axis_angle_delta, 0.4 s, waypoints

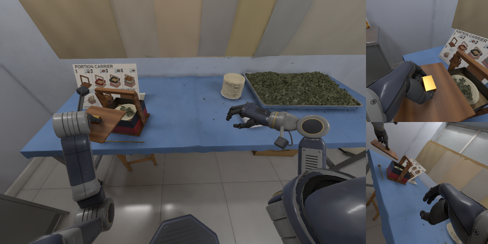R 431 -301 985, 44 30 -85, 69 49 53, 26, tips 15 27 124, 23 67 125, 6 67 125, -10 40 66, -22 39 60. L 575 281 978, 60 -21 -78, -37 -93 -4, 20, tips 14 -23 124, 14 -71 125, 6 -45 63, -10 -43 56, -22 -41 51. Base. Head -12 47. Camera 111 -18 1382, 67 -14 -73, -21 -98 0

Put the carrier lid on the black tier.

right position: 0.0 0.1 0.0; rotation: -0.11 0.70 -0.71 0.2; gripper: 2.6; thumb: 0.0 -0.1 0.0; index: 0.0 0.0 0.0; middle: 0.0 0.0 0.0; ring: 0.0 0.0 0.0; little: 0.0 0.0 0.0
left position: 4.0 -1.9 -4.4; rotation: -0.70 0.70 0.17 0.1; gripper: 0.5; thumb: 0.4 -2.2 -0.6; index: 0.4 2.2 -0.6; middle: 0.0 0.0 0.0; ring: 0.0 0.0 0.0; little: 0.1 0.1 0.1
base: 0.0 0.0 0.0
